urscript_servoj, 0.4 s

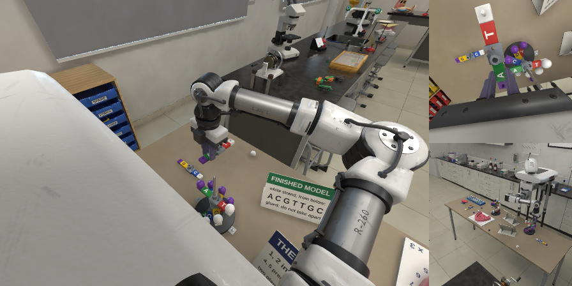R joints 5 102 -83 110 -76 92 110, 520 360 223, -1 0 -100, -5 -100 0, 21. Torso joints 685. Base. Head 44 43. Camera 230 57 662, 53 51 -68, 69 -72 0
servoj([0.0800, 1.7834, -1.4514, 1.9262, -1.3206, 1.6060, 1.9151])
rq_move(207)
set_torso([0.685])
set_base([0.000, 0.000, 0.0000])
set_head([0.7653, 0.7499])

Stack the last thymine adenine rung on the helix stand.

servoj([0.1119, 1.8415, -1.4181, 1.9971, -1.2506, 1.5915, 2.2799])
rq_move(255)
set_torso([0.684])
set_base([0.000, 0.000, 0.0002])
